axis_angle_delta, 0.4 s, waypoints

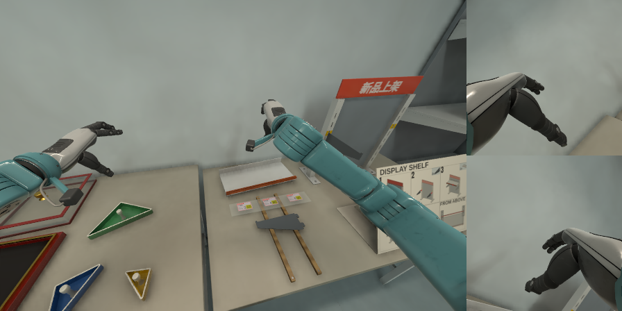R 610 -221 380, 70 -14 -70, 69 -14 71, 78, tips 15 1 124, 21 94 126, 4 94 125. L 582 232 353, 68 -19 -71, -68 18 -71, 96, tips 15 12 123, 21 -106 124, 4 -106 125. Base. Head -12 35. Camera 167 -18 589, 80 -17 -57, -21 -98 0

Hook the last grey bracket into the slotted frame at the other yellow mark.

right position: 0.0 0.0 0.0; gripper: 7.8; thumb: 0.0 0.0 0.0; index: 0.0 0.0 0.0; middle: 0.0 0.1 0.0
left position: 0.0 0.0 0.0; index: 0.0 0.0 0.0; middle: 0.0 0.0 0.0
base: -0.6 10.1 0.0
